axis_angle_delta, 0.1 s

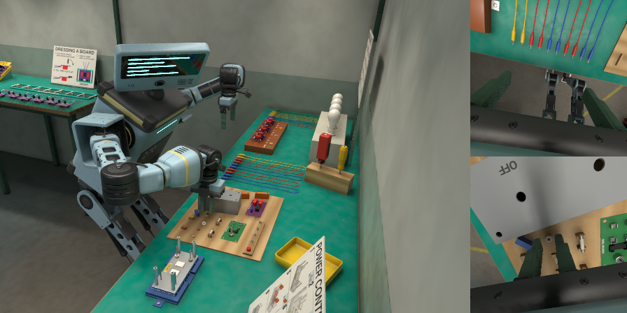R 443 -220 33, 0 0 -100, 100 0 0, 21. L 364 208 211, 1 1 -100, 0 -100 -1, 110. Base. Camera 828 -1160 732, -27 86 -43, 95 31 4

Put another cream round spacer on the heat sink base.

right position: 0.0 0.0 -0.5; rotation: 0.48 0.88 0.06 0.1
left position: 0.0 0.0 0.0
base: 0.0 0.0 0.0
